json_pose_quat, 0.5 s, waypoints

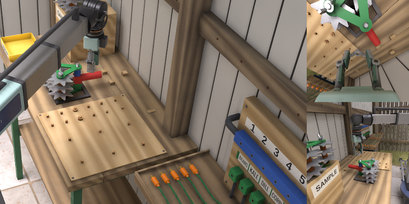R 568 -610 116, -1 0 -100, 76 -65 0, 42. Base. Camera -866 -1 1184, 67 -41 -62, -46 -88 10
{"arm": {"position": [0.568, -0.610, 0.116], "rotation": [0.002, -0.909, -0.417, 0.002], "gripper": 0.042}, "base": [0.000, 0.000, 0.000]}

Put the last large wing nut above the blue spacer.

{"arm": {"position": [0.625, -0.574, 0.127], "rotation": [0.000, -0.747, -0.665, 0.004], "gripper": 0.030}}
